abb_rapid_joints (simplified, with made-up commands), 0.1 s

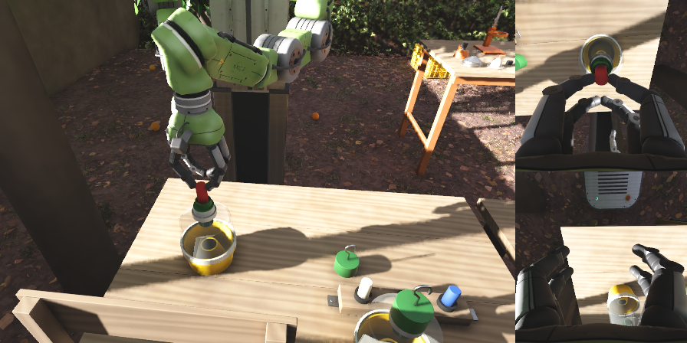R joints -24 -58 80 94 115 154 48, 304 -99 1000, 0 0 -100, 0 100 0, 91, tips 18 -54 147, 18 53 147, -18 54 147, -18 -54 147. L joints -26 13 64 39 113 156 -137, 532 -20 1066, 0 0 -100, -10 -99 0, 16, tips 19 16 146, 18 -16 146, -18 -7 143, -18 6 142. Torso joints 800. Base. Camera 1006 135 1447, -80 -8 -60, -10 100 -1
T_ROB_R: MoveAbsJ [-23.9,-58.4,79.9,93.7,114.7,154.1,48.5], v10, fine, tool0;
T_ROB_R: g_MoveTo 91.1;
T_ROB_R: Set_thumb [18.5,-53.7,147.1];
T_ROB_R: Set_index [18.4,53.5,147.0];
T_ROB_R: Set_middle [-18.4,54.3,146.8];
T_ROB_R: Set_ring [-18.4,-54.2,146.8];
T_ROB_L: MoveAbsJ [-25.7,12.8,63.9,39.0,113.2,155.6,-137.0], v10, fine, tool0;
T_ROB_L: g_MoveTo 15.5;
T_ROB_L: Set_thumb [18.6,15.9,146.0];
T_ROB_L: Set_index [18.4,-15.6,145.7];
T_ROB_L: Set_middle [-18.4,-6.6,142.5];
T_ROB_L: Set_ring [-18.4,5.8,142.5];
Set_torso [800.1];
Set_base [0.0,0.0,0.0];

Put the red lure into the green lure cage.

T_ROB_R: MoveAbsJ [-23.8,-58.3,79.7,93.7,114.8,154.0,48.6], v10, fine, tool0;
T_ROB_R: g_MoveTo 91.5;
T_ROB_R: Set_thumb [18.5,-53.8,147.0];
T_ROB_R: Set_index [18.4,53.8,147.0];
T_ROB_R: Set_middle [-18.4,54.6,146.7];
T_ROB_R: Set_ring [-18.4,-54.6,146.7];
T_ROB_L: MoveAbsJ [-25.8,11.6,63.2,38.5,118.5,149.5,-131.6], v150, fine, tool0;
T_ROB_L: g_MoveTo 0.8;
T_ROB_L: Set_thumb [18.6,6.9,143.0];
T_ROB_L: Set_index [18.4,-4.6,142.7];
T_ROB_L: Set_middle [-18.4,-2.6,141.5];
T_ROB_L: Set_ring [-18.4,1.8,141.5];
Set_base [0.2,0.0,0.0];
